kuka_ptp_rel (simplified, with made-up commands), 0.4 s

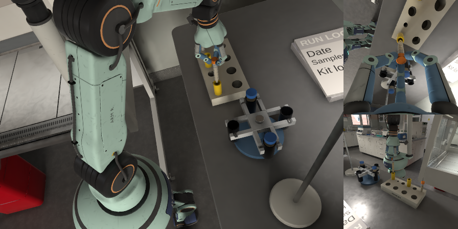R joints -47 15 103 -7 57 51, 323 330 227, 2 0 -100, 100 -1 2, 17, tips 0 -15 146, 15 9 146, -15 9 146. Torso joints 292. Base. Camera 242 -296 874, -11 57 -82, 97 -13 -22

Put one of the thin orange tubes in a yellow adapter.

PTP_REL {A1 0.32, A2 2.81, A3 3.10, A4 -0.51, A5 -5.90, A6 0.58}
GRIP(2.6)
